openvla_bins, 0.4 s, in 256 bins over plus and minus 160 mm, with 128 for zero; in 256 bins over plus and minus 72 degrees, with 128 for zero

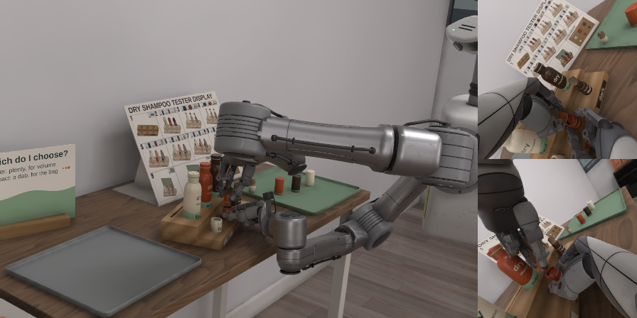R -27 143 1685, -91 8 40, 37 -24 90, 10, tips 16 32 134, 17 69 135, 7 47 70, -11 45 61. L -26 94 1672, -34 93 16, 63 35 -70, 12, tips 16 -36 134, 26 -65 136, 6 -65 134, -11 -47 60. Base. Camera 1497, 7 -96 -28

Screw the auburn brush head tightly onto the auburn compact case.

128 128 128 128 128 128 0 128 128 128 128 128 128 128 129 127 128 128 128 127 138 131 127 137 131 0 127 133 130 128 126 129 128 126 130 128 128 128 128 128 128
